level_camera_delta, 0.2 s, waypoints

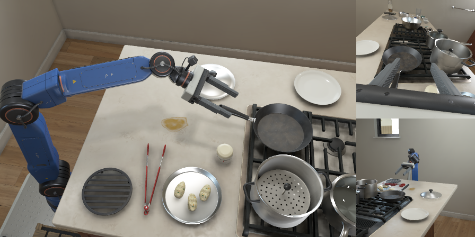R 171 894 682, 87 38 -31, -34 -1 -94, 85. Camera 2017, -1 82 57, 100 1 0

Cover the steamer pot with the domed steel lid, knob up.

R484502556500499499500
